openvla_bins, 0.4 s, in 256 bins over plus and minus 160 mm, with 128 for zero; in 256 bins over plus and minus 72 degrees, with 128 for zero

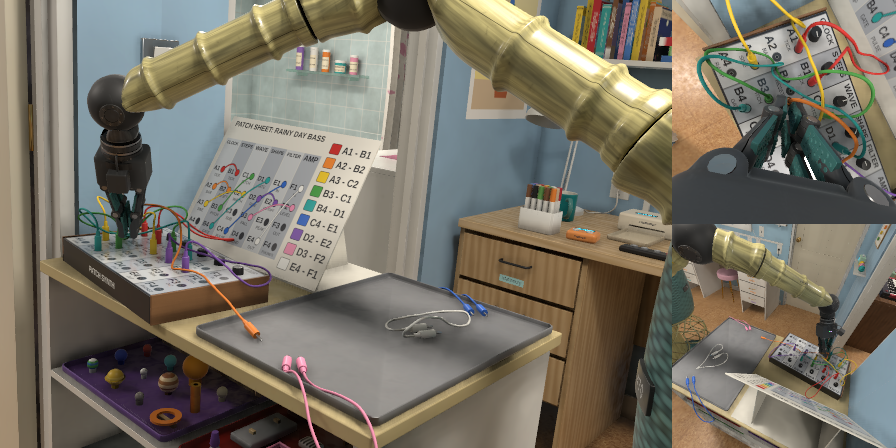R -359 -3 1190, -9 80 60, 100 7 6, 6. Base. Camera 1217, 8 -97 -23

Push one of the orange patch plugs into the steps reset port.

128 129 135 130 128 127 0 128 128 128
